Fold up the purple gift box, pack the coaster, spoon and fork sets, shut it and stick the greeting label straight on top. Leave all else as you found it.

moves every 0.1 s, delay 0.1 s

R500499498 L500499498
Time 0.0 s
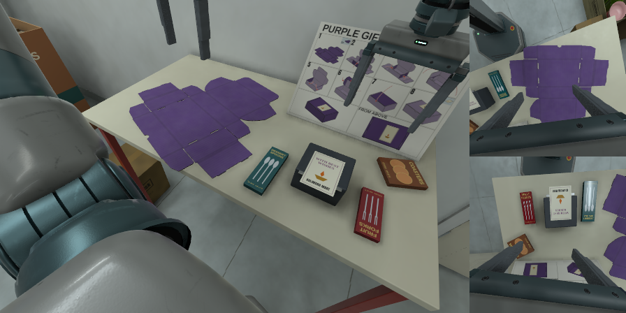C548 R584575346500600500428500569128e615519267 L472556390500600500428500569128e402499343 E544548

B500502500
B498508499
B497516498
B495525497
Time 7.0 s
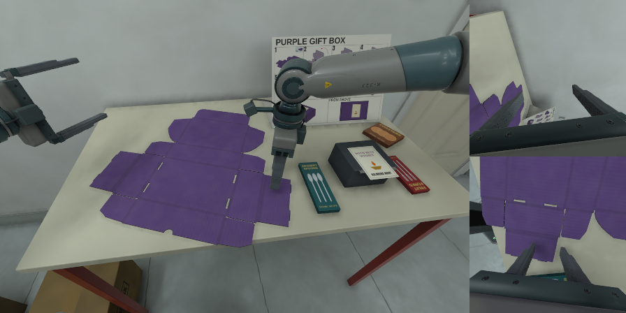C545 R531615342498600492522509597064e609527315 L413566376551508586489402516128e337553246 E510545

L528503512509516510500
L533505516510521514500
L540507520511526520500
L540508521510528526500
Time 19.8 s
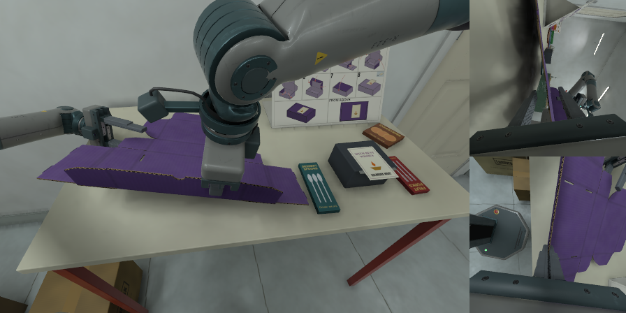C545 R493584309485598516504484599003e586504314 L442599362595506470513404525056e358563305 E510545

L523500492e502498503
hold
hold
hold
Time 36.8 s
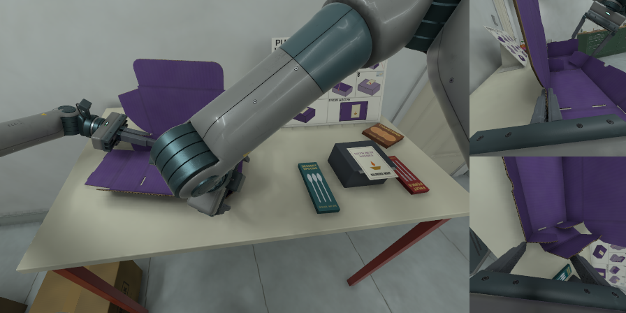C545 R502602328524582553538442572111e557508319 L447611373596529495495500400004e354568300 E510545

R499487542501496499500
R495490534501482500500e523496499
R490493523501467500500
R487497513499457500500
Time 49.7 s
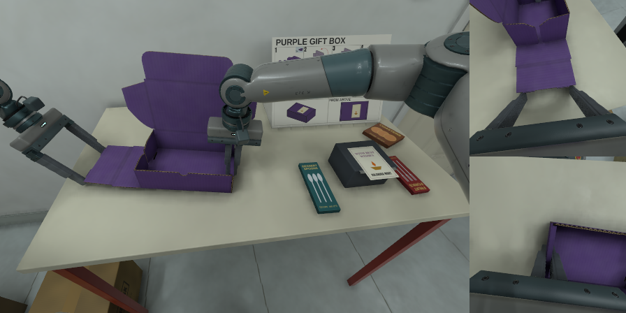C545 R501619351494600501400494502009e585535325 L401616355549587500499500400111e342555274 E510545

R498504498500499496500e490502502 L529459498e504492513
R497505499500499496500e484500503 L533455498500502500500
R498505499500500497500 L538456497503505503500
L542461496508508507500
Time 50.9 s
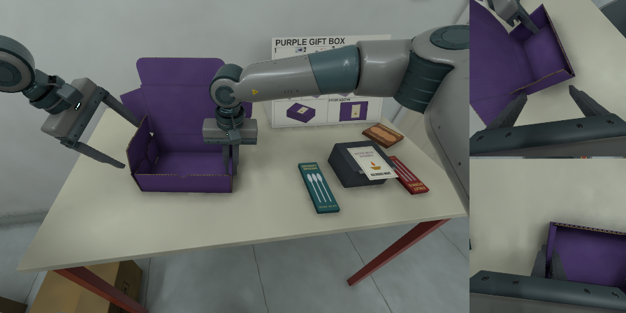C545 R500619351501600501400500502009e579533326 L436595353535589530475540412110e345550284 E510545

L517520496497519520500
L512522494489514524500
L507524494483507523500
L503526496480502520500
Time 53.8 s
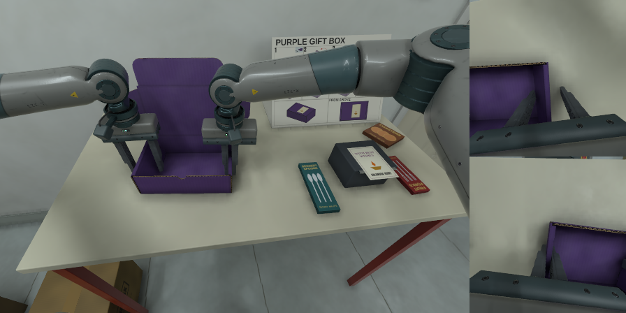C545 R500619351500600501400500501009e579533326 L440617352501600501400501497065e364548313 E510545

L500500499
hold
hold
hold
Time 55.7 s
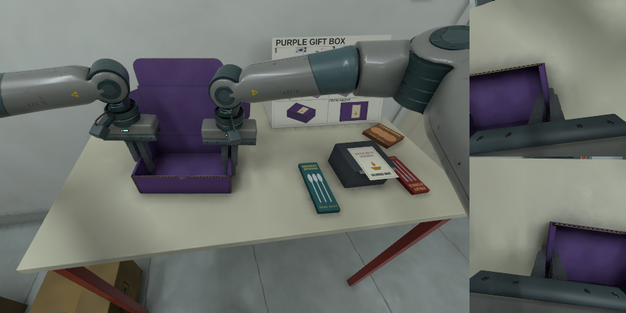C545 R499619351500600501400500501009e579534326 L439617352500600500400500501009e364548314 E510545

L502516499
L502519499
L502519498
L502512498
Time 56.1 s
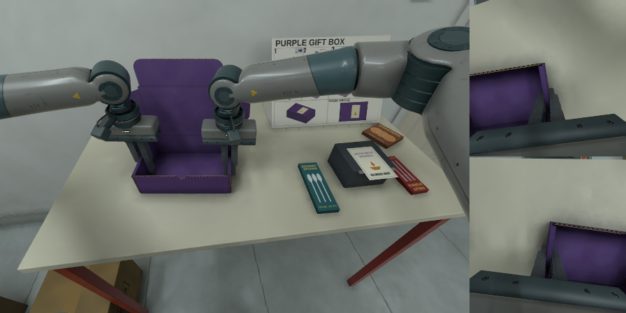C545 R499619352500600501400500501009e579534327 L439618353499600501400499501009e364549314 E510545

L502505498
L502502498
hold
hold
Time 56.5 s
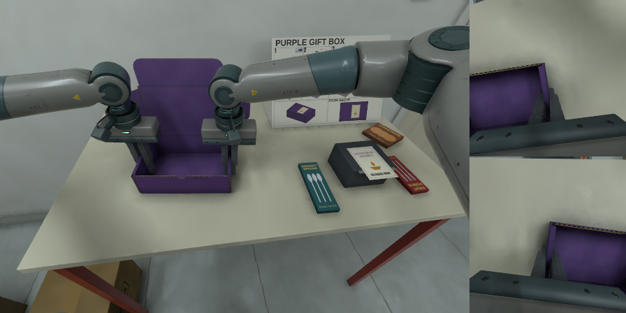C545 R499619351500600501400500501009e579534326 L439618352500600501400500501009e364549314 E510545

hold
L501499499500500500500
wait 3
L501499499500500500540
L501499499500500500540
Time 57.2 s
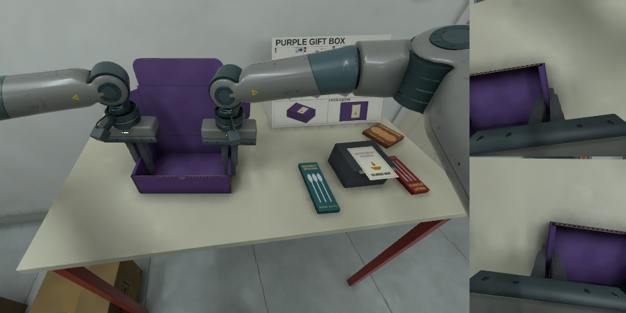C545 R499619351500600501400500501009e579533326 L439618352500600501400500501011e364549313 E510545

L501499499500500500540
L501499500500500500528
hold
hold
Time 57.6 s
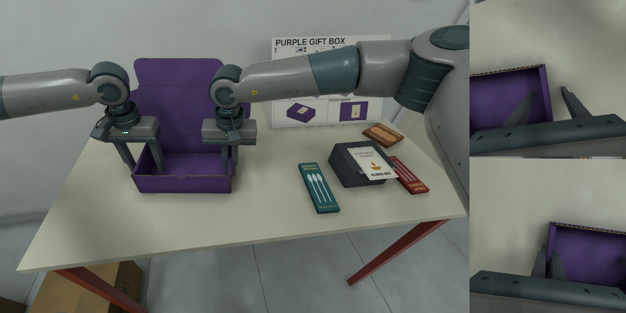C545 R499619351500600501400500502009e579533326 L439618352500600501400500501070e364549313 E510545

L501495499500501500500
L501483499499501500500
L502466499
L502444500
R505504500 L502438502498496499500
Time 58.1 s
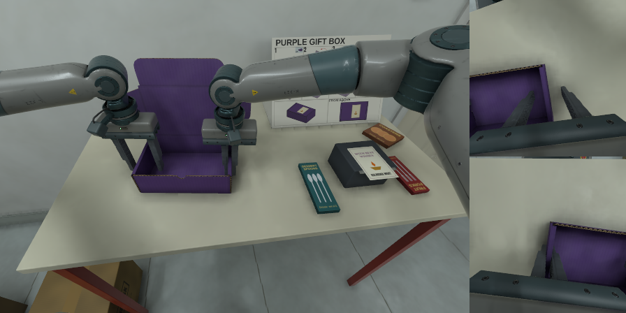C545 R500619351500600501400500502009e579533326 L439614352500600500400500502070e364547313 E510545

R512504504 L504453507493484494500e503483501
R522504509 L507476511489472490500
R534503515 L509492515486464487500
R543502519 L510498517485461486500
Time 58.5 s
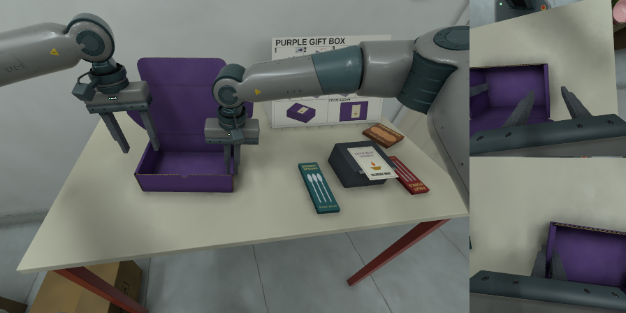C545 R502619352500600501400500502009e581534326 L440598354506600495401505487070e365541313 E510545

R549501522 L511499518485460486500
R551500522500501500500 L511498518485460486500
R551499522 L510498518485461486500e494507494
R545499519 L510497519486461486500
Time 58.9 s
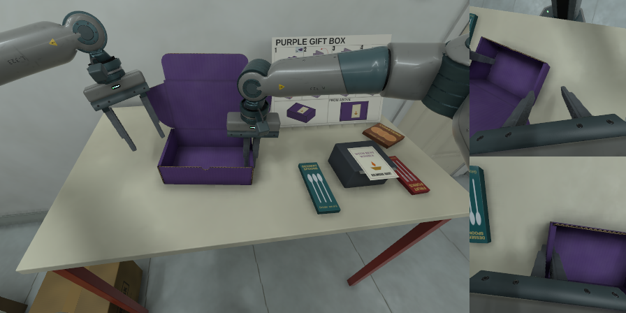C545 R516619359500600501400500502009e592535323 L444597360526595485419513443070e364544313 E510545

R530499513 L510497520486461486500
L510496520486460486500
L509497521486460485500
L508497521487463486500
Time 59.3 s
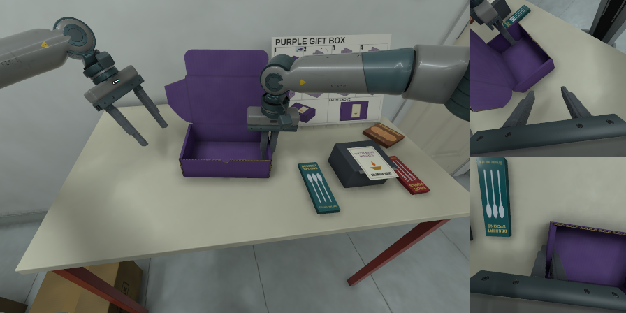C545 R527619364500600501400500502009e600535320 L447597367550585487460510409070e360547308 E510545

L507497517489470489500
L507497523492478491500
L506497544495488492500e516502520
L505498566498494492500
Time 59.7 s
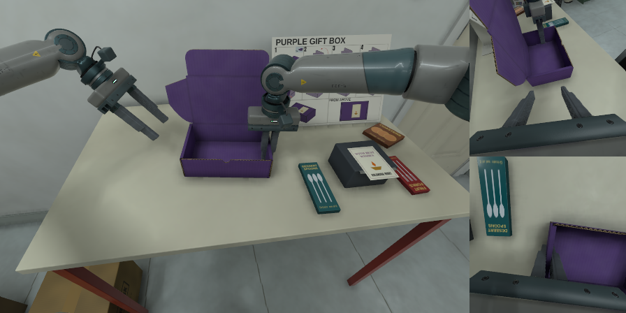C545 R527619364500600501400500503009e600536321 L449596373563578496491501400070e358549306 E510545

L505498581500498493500
L509494576501500494500
L519481550501500496500
L526472517
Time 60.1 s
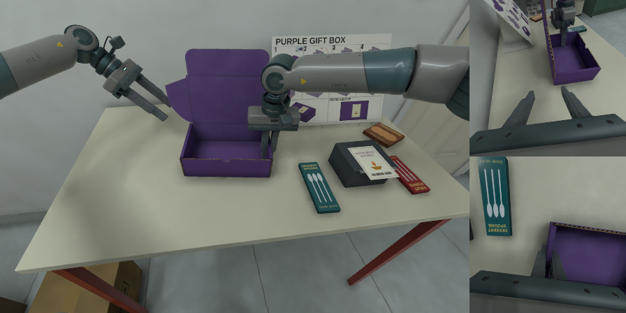C545 R527619364500600501400500503009e600535320 L451594399570571497496499400070e374550323 E510545

L523473481
L519482459e480493482
L520492455e480495482
L529496463e491496492
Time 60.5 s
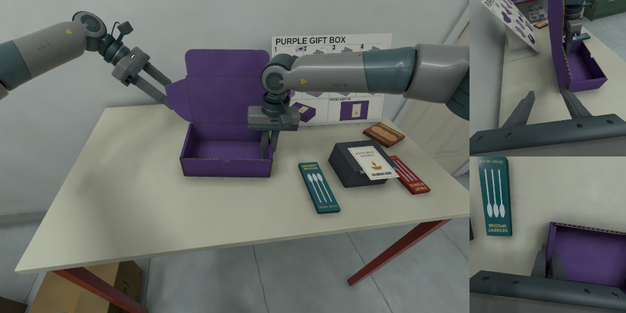C545 R527619364500600501400500502009e600535320 L458588397570571497497500400069e373548322 E510545

L539499477e505498505
L543499488e513498512
L538500494
L528499497
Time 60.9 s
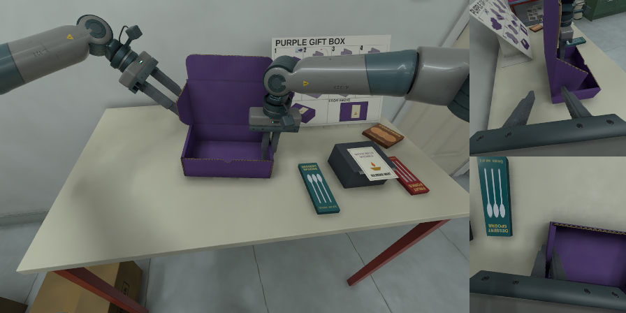C545 R528620364499600501400499502009e601536320 L468588388570571498496500400069e371547320 E510545

L517499498
hold
hold
hold
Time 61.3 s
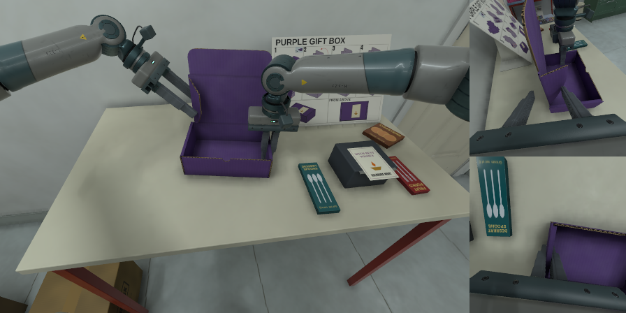C545 R527619364500600501400499504009e600536320 L475587387570571497496500400070e374546323 E510545

hold
L501499499500500500460
L501499499500500500460
L501499500500500500460
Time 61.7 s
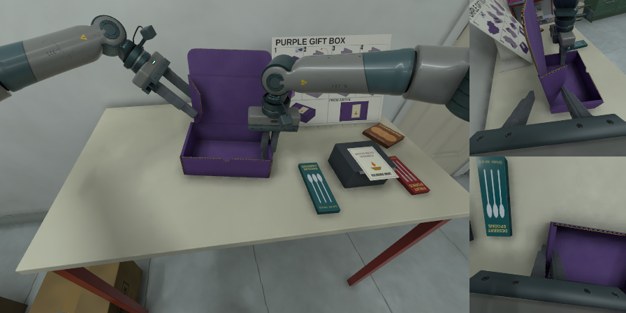C545 R527619364499600501400499503009e600536320 L475587387571571497496500400065e374546323 E510545

L501499500500500500490
L501499500500500500490
L501499499500499500490
L501499499501499500492
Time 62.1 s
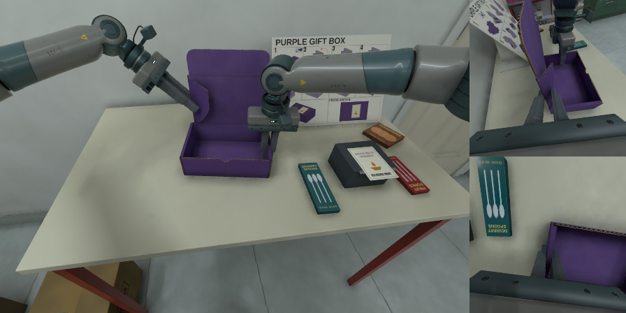C545 R527619364500600501400500504009e600536320 L475587387571571497496499400017e374547323 E510545

L500499499501499500492
L501499499501500500495
hold
L501499499
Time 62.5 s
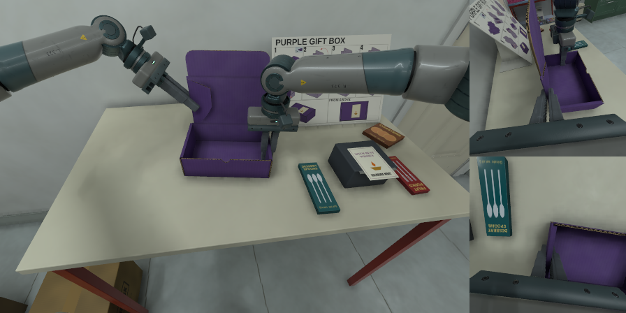C545 R527619364500600501400500503009e600536320 L475587387571571497496500400006e374547323 E510545

hold
hold
R501499499500500500540
R501495500500500500540
R501473500500500500540
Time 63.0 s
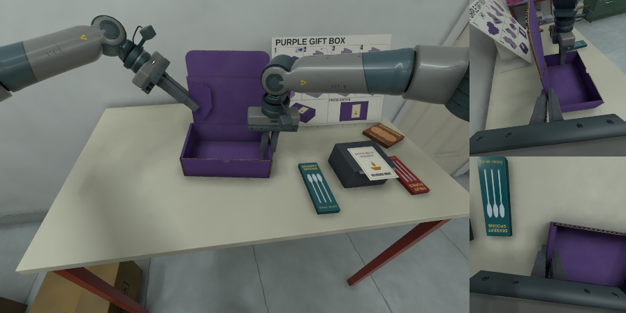C545 R527619364500600501400500503024e600536320 L475587387571571497496500400006e374547323 E510545

R502449500500500500540e499473494
R507435500500503500540e502464490
R516437499500508500540
R535455498500518500540
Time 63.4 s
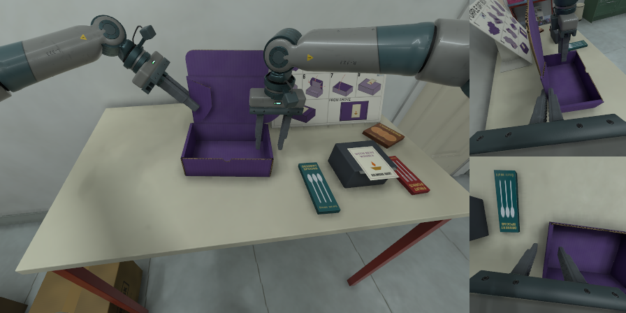C545 R529604364500600501400500504070e600528319 L475587387571571497496500400006e374547323 E510545

R554473498499527500537
R569488499499534500500
R576495501499535500500e547498473
R578497506499533500500e543501474
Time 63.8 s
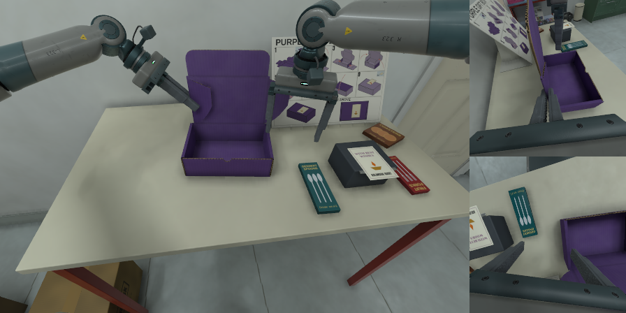C545 R546595364500600501406500534122e610522312 L475587387571571497496500400005e374547323 E510545

R577498511499528500500e537503476
R576499517500523500500e530507481
R575500522500518500500e524509485
R574500526500514500500e518511490
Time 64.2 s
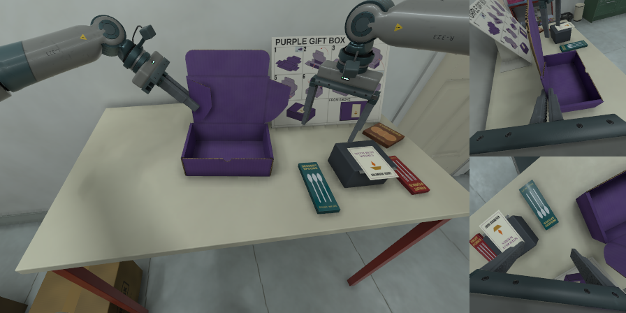C545 R571594369500600500422500562122e624522303 L475587387571571497496500400005e373547323 E510545

R573500528500512499500e512511494
R573500529500511499500e506511499
R573501529501511499500
R574501529501511499500
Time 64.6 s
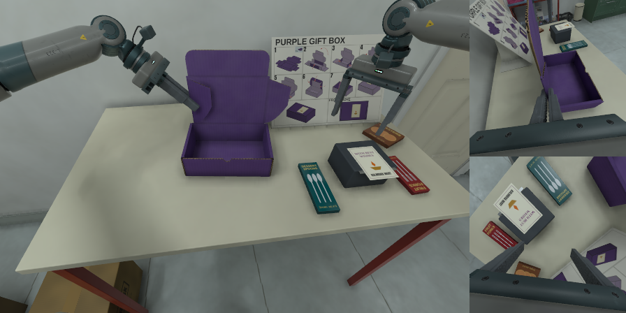C545 R595594378499600499432500573122e630525300 L475587387571571497496500400005e373547323 E510545

R573500529501511499500
R571502529501511499500
R566505527500510499500
R556516523501509499500
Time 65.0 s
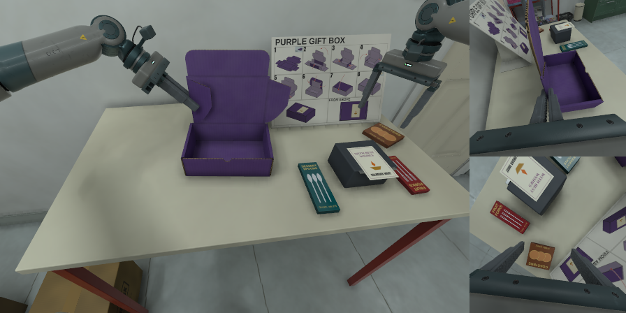C545 R619595388499600500442500581122e629530302 L475587387571571497496500400005e373547323 E510545

R542529517501507499500
R526537510501504498500
R513536505
R504525502
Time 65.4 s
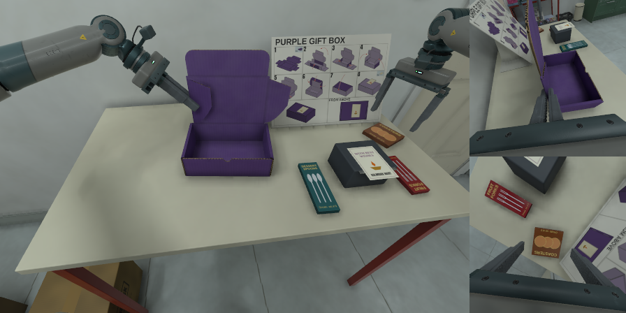C545 R633604393499600500448500586122e623537308 L475587387571571497496500400005e373547323 E510545

R501513500
hold
hold
hold
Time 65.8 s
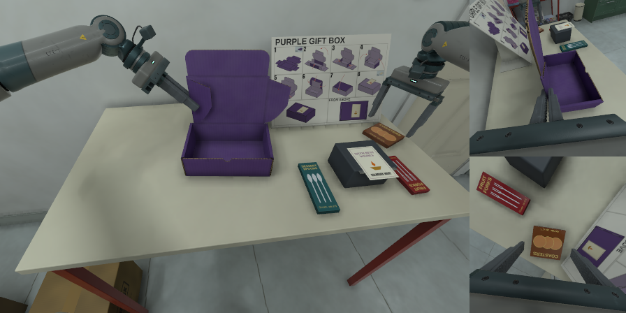C545 R634609394500600500448500586122e623541309 L475587387571571497496500400005e373547323 E510545

hold
hold
R499499497
R498499496
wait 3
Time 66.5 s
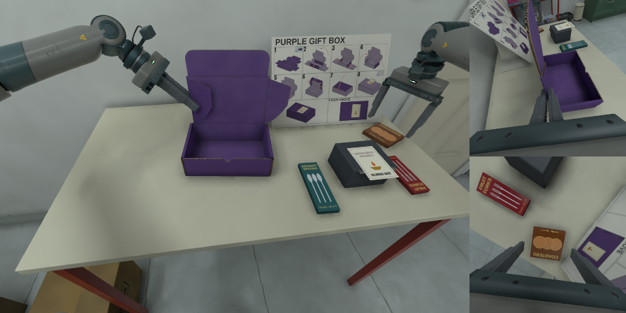C545 R634609394500600500448500586122e624541308 L475587387571571497496500400005e373547323 E510545

R501510498
R501520498
R501525498
R501521499
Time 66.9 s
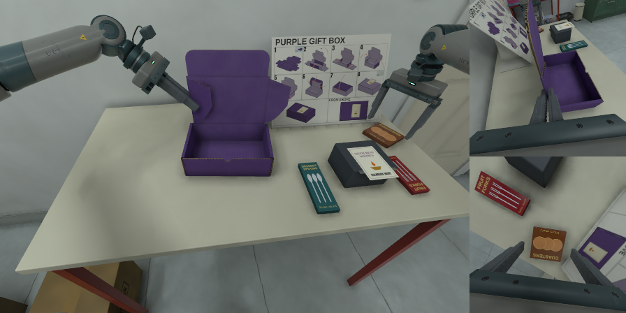C545 R634612394500600500448500586122e624542308 L475587387571571497496500400005e373547323 E510545

R500515499
R500513498
hold
R500504498
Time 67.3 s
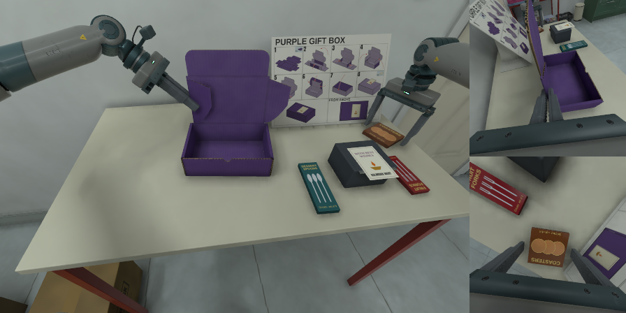C545 R634619394500600500448500586122e624546308 L475587387571571497496500400005e373547323 E510545

hold
hold
hold
R500499499500500500460
R500499499500500500460
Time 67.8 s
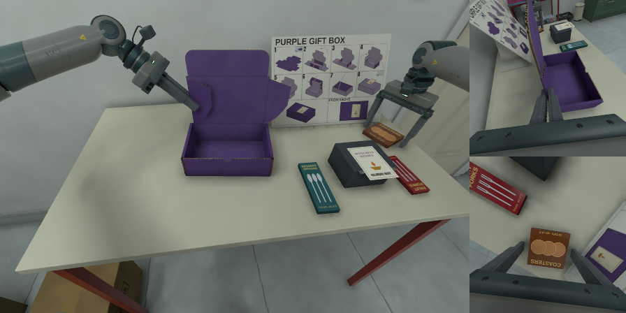C545 R634620394500600500448500586122e625546308 L475587387571571497496500400005e373547323 E510545

R499499499500500500460
R499499498500500500460
R499499498500500500490
R500499498500500500490
R500499498500500500490
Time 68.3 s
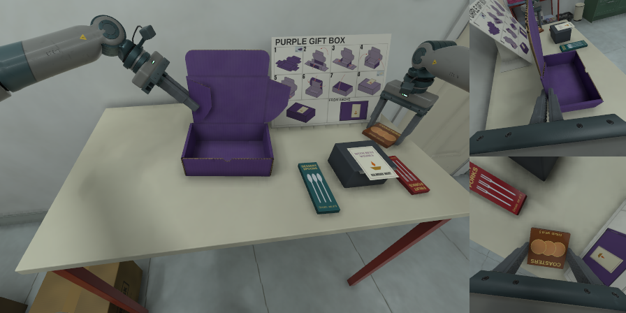C545 R634620394500600500448500586095e624546309 L475587387571571497496500400005e373547323 E510545

hold
R500492498
R500479498
R499460498
R498442498
R490436494500501500500e492467500
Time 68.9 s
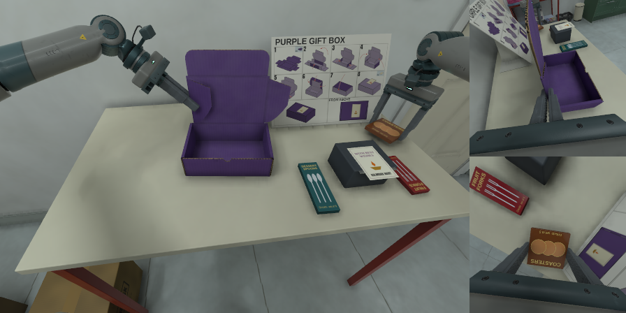C545 R634612393500600500448500586095e624543308 L475587387571571497496500400005e373547323 E510545

R478442489500502500500e499466494
R462459482500504500500e508469488
R448477476500505500500
R436490471500506501500
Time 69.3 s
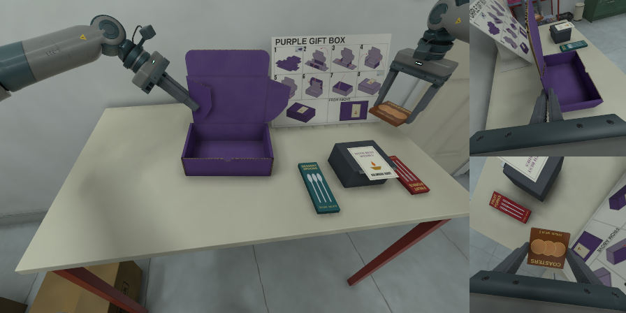C545 R626595390501600501451500587095e625532305 L475587387571571497496500400005e373547323 E510545

R429497469499506501500
R426499467499506502500
R425500467499507501500
R424500467500507501500e493487501
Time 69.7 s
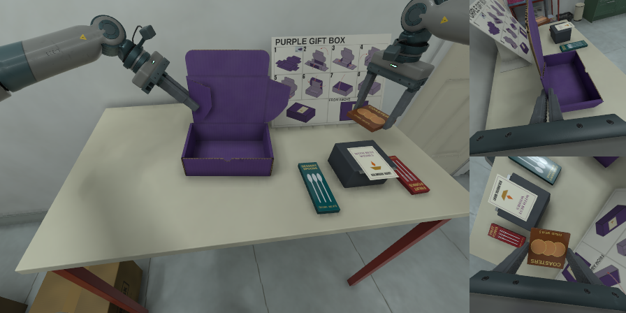C545 R603594381501600500457500590095e630526300 L475587387571571497496500400005e373547323 E510545

R424500467500507501500
R423500468500507501500
R423500469499507501500
R422500473499508501500
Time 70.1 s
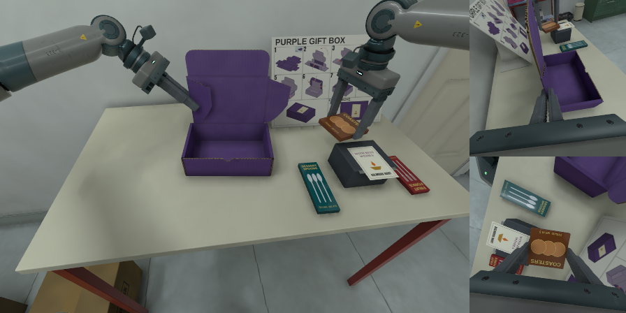C545 R578594371501600501465499594095e628521300 L475587387571571497496500400005e373547323 E510545

R422499479499509501500e463490522
R421499485500510501500e455489525
R420499491500511501500e448490527
R419499496500511501500e442493528
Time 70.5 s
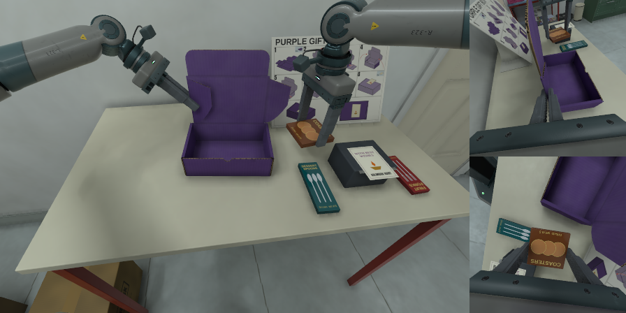C545 R549594364501600500476500597095e612516308 L475587387571571497496500400005e374547323 E510545

R419498499500512501500e438495527
R419498500500512501500e435496524
R419498500501513501500
R421499500501512501500
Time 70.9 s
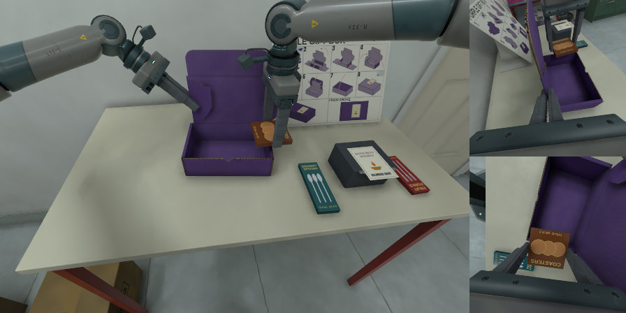C545 R522594364501600499490501600095e591514317 L475587387571571497496500400005e374547323 E510545

R424502501501512501500
R436512502501510501500
R457529503
R478545505501504500500
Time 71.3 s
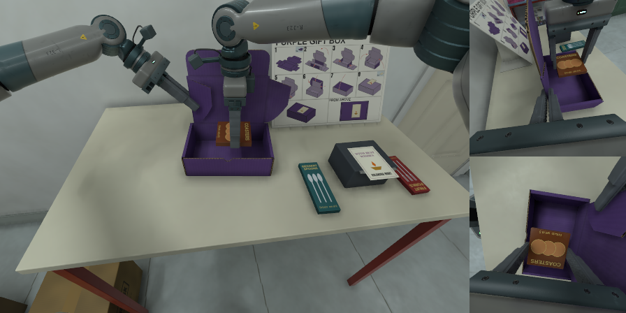C545 R501596365500600500502500600095e575515321 L475587387571571498496500400005e374547323 E510545

R494557507e487534512
R500554506e492531510
R501539503500500501500
R500522500
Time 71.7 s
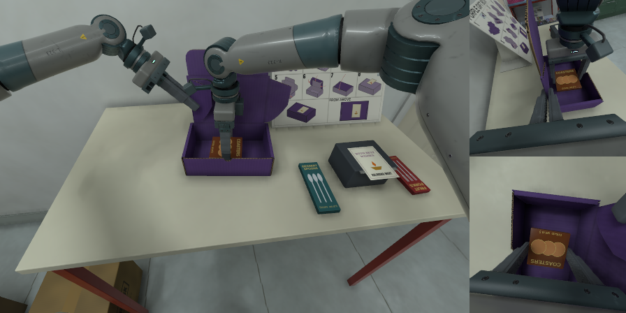C545 R497613367501600500504500600095e568524324 L475587387571571497496500400005e374546323 E510545

R501513499
R501508499
hold
hold
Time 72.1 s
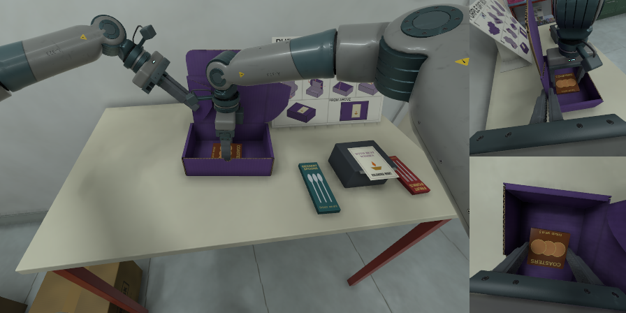C545 R497619367500600500504500600095e568528325 L475587387571571498496500400005e374547323 E510545

R501499499
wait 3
R501500499500500500514
hold
hold
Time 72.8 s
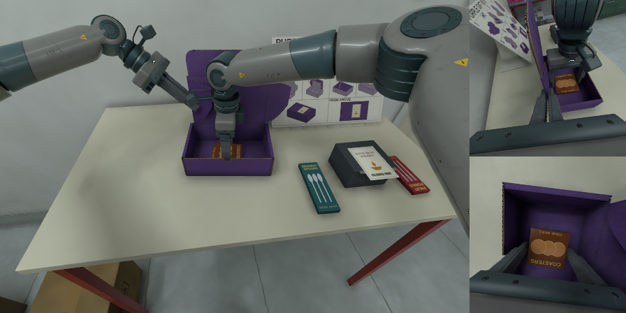C545 R497619367500600500504500600109e568528326 L475587387571571498496500400005e374547323 E510545

hold
R500497499
R500487498
R501474498
R501455497
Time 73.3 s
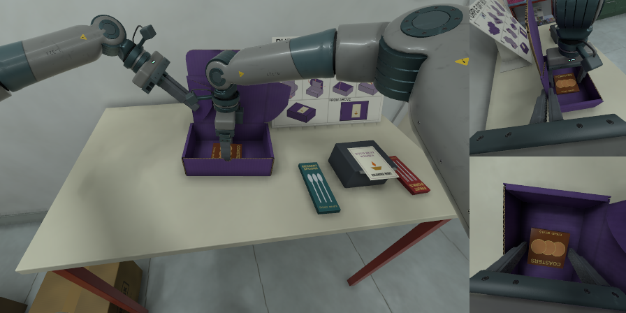C545 R497616367500600500504500600109e568527325 L475587387571571497496500400005e374547323 E510545

R503442496500501500500
R512442491500507500500
R524453486500515500500e522467486
R541471480500526500500e537470484
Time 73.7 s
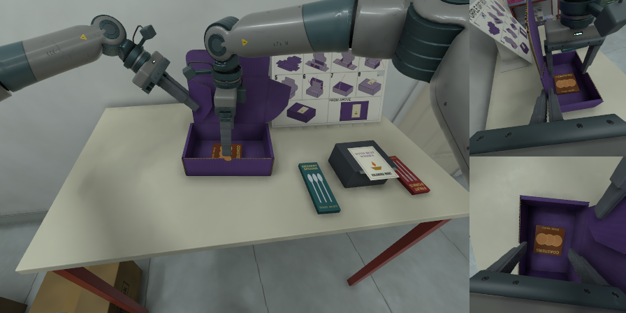C545 R500598365500600500511500599109e573516321 L475587387571570497496500400005e374547323 E510545

R553485476500534500500e547473481
R561494472500539500500
R563498471499541500500
R564499470499542500500
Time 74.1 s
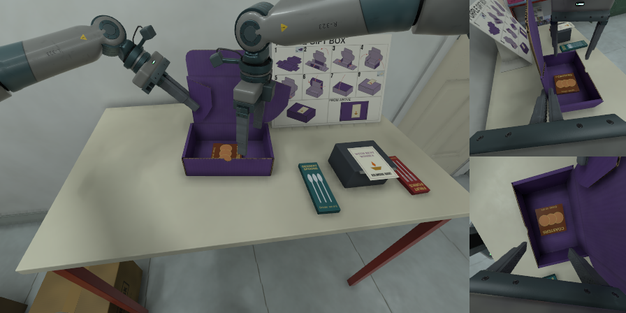C545 R516595358500600501545499589109e585509316 L475587387571570497496500400005e374547323 E510545

R564499470499542500500e551482470
R564499470499542500500e549482467
R563499470499542500500
R562501471499541500500
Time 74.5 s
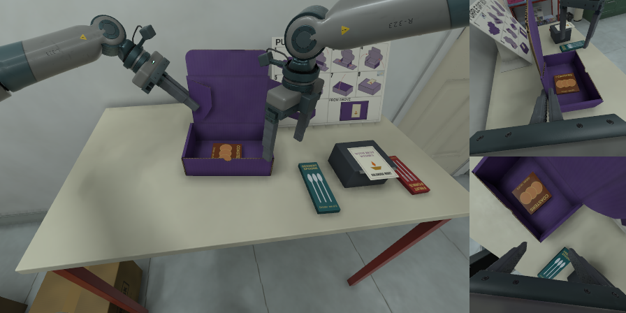C545 R540595348500600500585500553109e607500303 L475587387571570497496500400005e374547323 E510545

R559505473500539500500
R550517477500532499500
R538529482499525499500
R523535488499515499500e520524502
